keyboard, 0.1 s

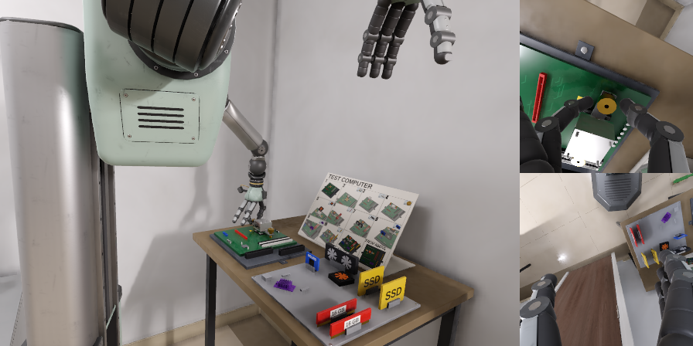R 204 -91 469, 0 100 0, -20 0 98, 126, tips 0 -75 145, 23 74 147, 0 74 147, -23 74 147. L -1 431 1271, 0 100 0, 64 0 77, 34, tips 0 27 145, 23 -103 129, 0 -25 147, -23 -102 129. Base. Camera 482, 1 18 98, 100 -5 0

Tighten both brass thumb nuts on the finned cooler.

L> x1
